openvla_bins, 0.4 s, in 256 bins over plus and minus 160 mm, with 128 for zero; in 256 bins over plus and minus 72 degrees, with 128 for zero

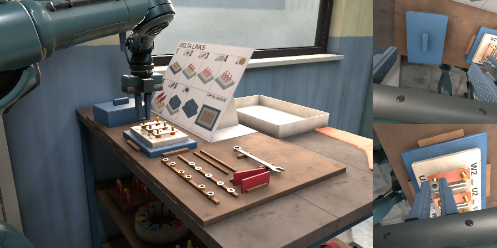R -127 -26 939, 0 95 31, 85 -16 50, 15. L -191 -254 1071, 0 95 31, 53 26 -81, 110. Base. Camera 355, 0 -95 -31

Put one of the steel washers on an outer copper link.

128 134 130 128 128 127 27 128 128 128 128 128 128 255 128 128 128
